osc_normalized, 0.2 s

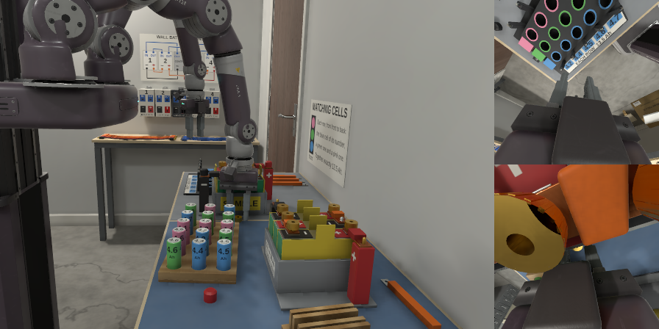R 408 -17 22, 0 0 -100, 98 -20 0, 30. L 302 399 178, 0 0 -100, -85 -52 0, 34. Base. Camera 285 -887 349, 16 96 -21, 99 -15 3

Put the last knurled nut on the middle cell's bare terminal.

[0.000, 0.002, -0.005, 0.000, 0.000, 0.000, 0.35, 0.000, 0.000, 0.000, 0.000, 0.000, 0.000, 0.28, 0.000, 0.000, 0.000]
